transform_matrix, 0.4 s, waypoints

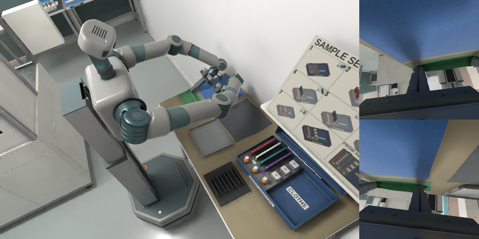R 487 78 27, -82 17 -54, -20 -98 0, 2. L 490 255 27, -86 8 -50, -10 -100 0, 2. Base. Camera 135 -803 1078, 12 63 -77, 90 -40 -18
right matrix: 0.530 -0.204 -0.823 0.487 -0.111 -0.979 0.170 0.078 -0.840 0.001 -0.542 0.027; gripper: 0.002
left matrix: 0.498 -0.100 -0.862 0.490 -0.053 -0.995 0.085 0.255 -0.866 0.003 -0.500 0.027; gripper: 0.002
base: 0.000 0.000 0.000

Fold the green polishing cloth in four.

right matrix: 0.532 -0.203 -0.822 0.489 -0.113 -0.979 0.169 0.078 -0.839 0.003 -0.544 0.028; gripper: 0.000
left matrix: 0.500 -0.100 -0.860 0.493 -0.053 -0.995 0.085 0.256 -0.865 0.003 -0.502 0.027; gripper: 0.000
